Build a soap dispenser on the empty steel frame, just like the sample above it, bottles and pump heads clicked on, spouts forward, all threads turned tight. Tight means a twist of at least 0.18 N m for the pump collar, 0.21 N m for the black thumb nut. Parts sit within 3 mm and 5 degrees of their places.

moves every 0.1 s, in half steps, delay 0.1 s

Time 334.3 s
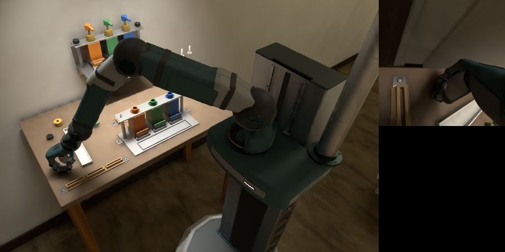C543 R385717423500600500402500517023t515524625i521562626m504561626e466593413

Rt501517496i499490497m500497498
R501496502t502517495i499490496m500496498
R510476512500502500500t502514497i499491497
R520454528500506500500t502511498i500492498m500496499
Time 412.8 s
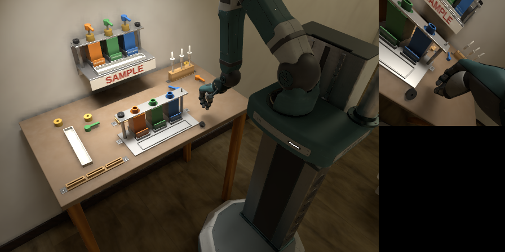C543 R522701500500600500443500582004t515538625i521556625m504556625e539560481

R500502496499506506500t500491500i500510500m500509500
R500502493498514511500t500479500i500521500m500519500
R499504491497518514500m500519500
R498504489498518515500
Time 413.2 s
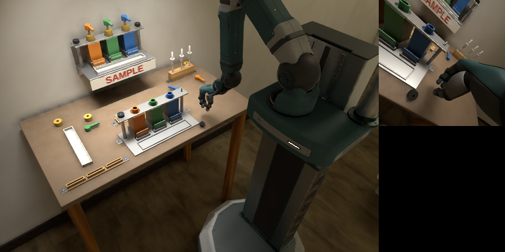C543 R522701499496600499447499585020t515530625i521565625m504565625e539561482

R498504489498516515500
R498504489498516515500
R500504488496516517500
R500506488495516515500
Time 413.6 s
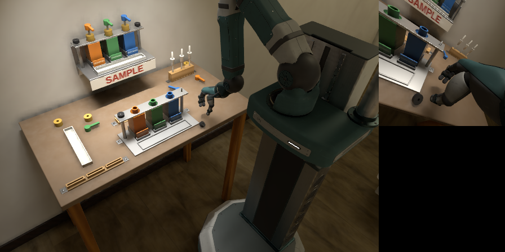C543 R521702497484599498459495591045t515517625i521577625m504577625e537565483

R500504488495516515500
R500504488496516517500
R501504490496516517500
R499506491496516517500
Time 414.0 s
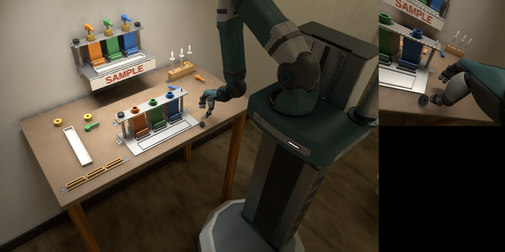C543 R520703495472596498471494595045t515517625i521577625m504577625e535569485

R498506489496514517500
R500506488495514518500
R500506488495516518500
R501506487495514518500
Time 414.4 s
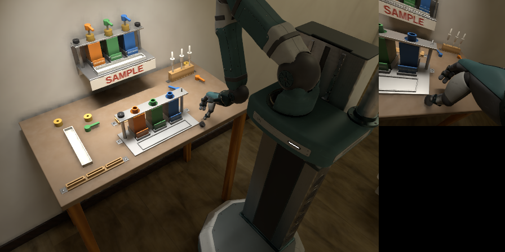C543 R520704493460592499483494598045t515517625i521577625m504577625e533574487

R500504488495514518500
R501506490495514518500
R501506490495514518500
R500508488495512518500
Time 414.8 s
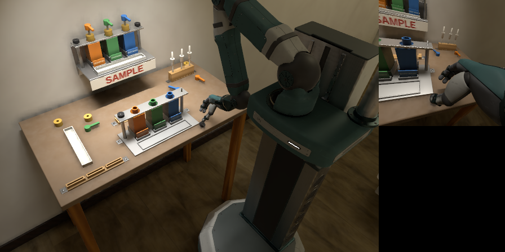C543 R519705490448586500495497600045t515517625i521577625m504577625e531581489

R501514490495510515500
R500522493496508509500
R501522497499504506500
R499516498
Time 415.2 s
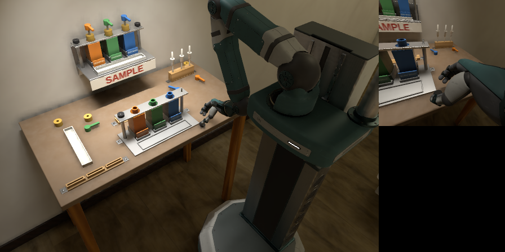C543 R519708488440580502503500600045t515517625i521577625m504577625e529589490

R500510500
hold
R500502500
hold
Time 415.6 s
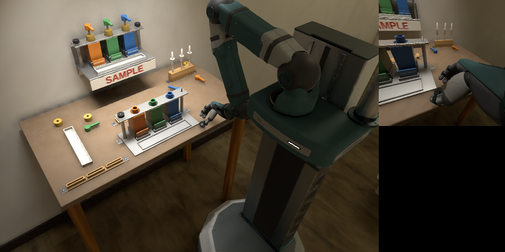C543 R519710488439579502503500600045t515517625i521577625m504577625e528592491

hold
hold
hold
R500502500504498500500
R502504499508496502500
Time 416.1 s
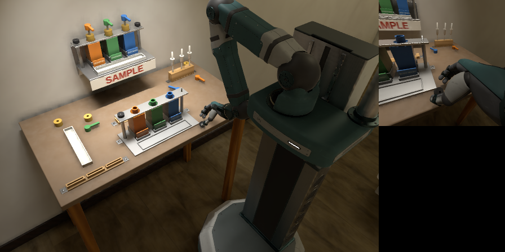C543 R519710488439579502503499600045t515517625i521577625m504577625e528592491

R501506497511496502500
R501506497511496502500
R500506500511496502500
R500506500513496501500
